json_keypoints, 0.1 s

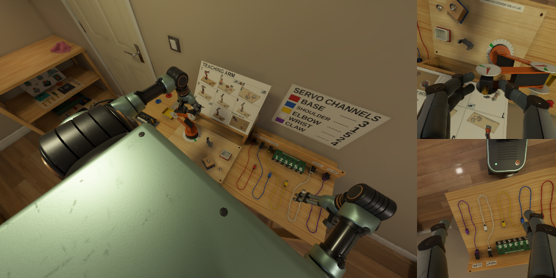R 433 -237 221, 0 0 -100, 0 100 0, 126, tips 0 -75 146, 12 74 147, -12 74 147. L 455 481 257, 17 -7 -98, -34 93 -12, 41, tips 0 30 145, 12 -29 147, -12 -29 146. Base. Camera 104 47 879, 38 34 -86, 66 -75 0
{"right": {"points": [433.3, -236.9, 341.3, 433.0, -310.2, 221.5, 433.0, -164.1, 221.2], "thumb": [0.0, -74.9, 145.6], "index": [11.5, 73.7, 146.7], "middle": [-11.5, 73.7, 146.7]}, "left": {"points": [434.1, 489.0, 375.2, 444.4, 509.5, 253.5, 465.5, 452.4, 261.2], "thumb": [0.0, 29.8, 145.4], "index": [11.5, -28.7, 146.6], "middle": [-11.5, -28.6, 146.4]}, "base": [0.0, 0.0, 0.000]}

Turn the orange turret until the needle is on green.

{"right": {"points": [433.4, -237.1, 341.4, 433.1, -310.3, 221.5, 433.1, -164.2, 221.3], "index": [11.5, 73.6, 146.8], "middle": [-11.5, 73.6, 146.8]}, "left": {"points": [434.0, 489.0, 375.3, 447.3, 501.4, 254.6, 462.4, 460.4, 260.1], "thumb": [0.0, 17.8, 145.4], "index": [11.5, -16.7, 146.6], "middle": [-11.5, -16.6, 146.4]}, "base": [0.0, 0.1, 0.000]}
